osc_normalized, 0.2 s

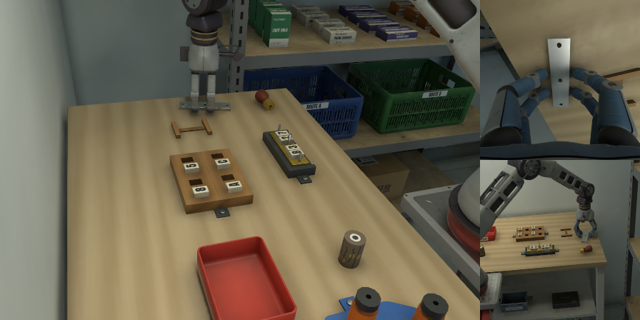R 680 -549 815, 0 0 -100, 25 97 0, 37, tips 18 -26 146, 18 27 146, -18 26 146, -18 -26 146. Base. Camera 913 366 1299, -29 -77 -57, -95 31 6

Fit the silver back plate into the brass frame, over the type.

[0.000, 0.000, 0.000, 0.000, 0.000, 0.000, 0.66, 0.000, 0.042, 0.000, 0.000, -0.040, 0.000, 0.000, -0.046, 0.000, 0.000, 0.046, 0.000, 0.000, 0.000, 0.000]
